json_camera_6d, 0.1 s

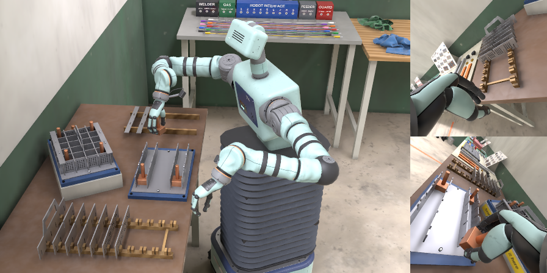R -183 -28 1931, 9 87 49, -54 45 -70, 32, tips 12 15 105, 17 60 105, 3 60 106. L -12 230 1525, -8 87 48, 83 -22 52, 14, tips 12 -26 105, 17 -52 106, 4 -53 106. Base. Camera 1105, 0 -85 -52
{"right": {"position": [-0.183, -0.028, 1.931], "rotation": [0.834, 0.206, -0.512, -0.545, 0.454, -0.705], "gripper": 0.032, "thumb": [0.012, 0.015, 0.105], "index": [0.017, 0.060, 0.105], "middle": [0.003, 0.060, 0.106]}, "left": {"position": [-0.012, 0.230, 1.525], "rotation": [-0.559, -0.441, 0.702, 0.825, -0.216, 0.522], "gripper": 0.014, "thumb": [0.012, -0.026, 0.105], "index": [0.017, -0.052, 0.106], "middle": [0.004, -0.053, 0.106]}, "base": [0.000, 0.000, 0.000]}

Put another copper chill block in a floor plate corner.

{"right": {"position": [-0.153, -0.020, 1.916], "rotation": [0.908, 0.124, -0.400, -0.406, 0.493, -0.769], "gripper": 0.017, "thumb": [0.013, 0.037, 0.100], "index": [0.017, 0.046, 0.102], "middle": [0.004, 0.052, 0.102]}, "left": {"position": [-0.012, 0.230, 1.525], "rotation": [-0.559, -0.441, 0.702, 0.825, -0.216, 0.522], "gripper": 0.014, "thumb": [0.012, -0.026, 0.105], "index": [0.017, -0.052, 0.106], "middle": [0.004, -0.053, 0.106]}, "base": [0.000, 0.000, 0.000]}
